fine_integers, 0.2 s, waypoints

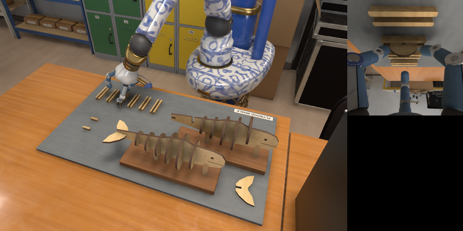R 460 -218 54, 10 -46 -88, 94 -25 23, 62, tips 0 -39 146, 34 19 146, -34 19 146. Base. Camera 1045 424 686, -62 -41 -67, -55 84 -1
45965,-21825,5378,21668,15853,-2741,6185,0,-3889,14591,3362,1935,14579,-3400,1930,14622,0,0,0

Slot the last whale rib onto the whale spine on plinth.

46989,-21630,5253,21644,16025,-2819,6273,0,-3989,14691,3396,1957,14645,-3406,1940,14658,-5,-10,-1
